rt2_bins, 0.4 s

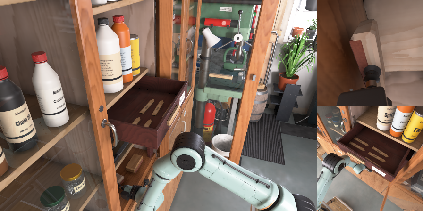R 960 -97 976, 97 -17 -17, 18 1 98, 0. Camera 523 510 1856, 30 -80 -52, -94 -35 0

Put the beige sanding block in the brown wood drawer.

0 80 148 177 129 131 124 255
